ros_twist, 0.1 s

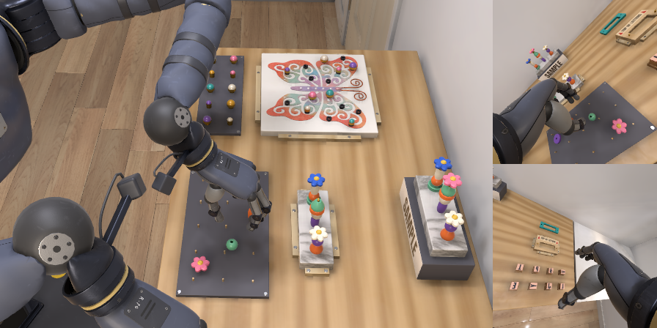R 587 -186 243, 0 0 -100, 100 0 0, 96, tips 15 -12 123, 21 106 124, 4 106 125, -13 107 122, -28 104 102. L 512 133 89, 1 0 -100, -97 -25 0, 41, tips 16 -19 124, 24 -74 126, 6 -75 125, -10 -40 66, -21 -40 59. Camera 782 -426 890, -28 62 -73, 91 41 0

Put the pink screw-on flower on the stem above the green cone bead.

right_twist: {linear: {x: 0.000, y: 0.000, z: 0.000}, angular: {x: 0.00, y: 0.00, z: 0.00}}
right_gripper: {position: 0.096}
right_thumb: {thumb_x: 0.000, thumb_y: 0.000, thumb_z: 0.000}
right_index: {index_x: 0.000, index_y: 0.000, index_z: 0.000}
right_middle: {middle_x: 0.000, middle_y: 0.000, middle_z: 0.000}
right_ring: {ring_x: 0.000, ring_y: 0.000, ring_z: 0.000}
right_little: {little_x: 0.000, little_y: 0.000, little_z: 0.000}
left_twist: {linear: {x: -0.100, y: -0.154, z: -0.084}, angular: {x: 0.02, y: -0.02, z: 0.66}}
left_gripper: {position: 0.041}
left_thumb: {thumb_x: 0.000, thumb_y: 0.000, thumb_z: 0.000}
left_index: {index_x: 0.000, index_y: 0.000, index_z: 0.000}
left_middle: {middle_x: 0.000, middle_y: 0.000, middle_z: 0.000}
left_ring: {ring_x: 0.000, ring_y: 0.000, ring_z: 0.000}
left_little: {little_x: 0.000, little_y: 0.000, little_z: 0.000}
